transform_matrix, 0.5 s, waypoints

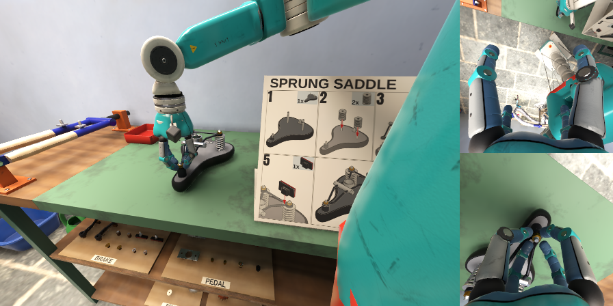R 439 -228 75, 0 1 -100, 96 27 1, 19, tips 0 -17 123, 16 0 123, 0 16 123, -16 0 123. L 420 -9 525, 0 0 -100, 0 -100 0, 126, tips 0 73 123, 73 0 123, 0 -73 123, -73 0 123. Base. Head -49 29. Camera 136 -68 276, 58 -66 -48, -75 -66 0
right matrix: -0.266 0.964 0.003 0.439 0.964 0.266 0.010 -0.228 0.009 0.005 -1.000 0.075; gripper: 0.019; thumb: 0.000 -0.017 0.123; index: 0.016 0.000 0.123; middle: 0.000 0.016 0.123; ring: -0.016 0.000 0.123
left matrix: 1.000 0.000 -0.002 0.420 0.000 -1.000 0.000 -0.009 -0.002 0.000 -1.000 0.525; gripper: 0.126; thumb: 0.000 0.073 0.123; index: 0.073 0.000 0.123; middle: 0.000 -0.073 0.123; ring: -0.073 0.000 0.123
base: 0.000 0.000 0.000
head: -0.849 0.498

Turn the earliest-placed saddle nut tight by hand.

right matrix: -0.627 0.779 -0.002 0.440 0.779 0.627 0.008 -0.228 0.007 0.004 -1.000 0.074; thumb: 0.000 -0.017 0.122
left matrix: 1.000 0.000 -0.001 0.420 0.000 -1.000 0.000 -0.009 -0.001 0.000 -1.000 0.525
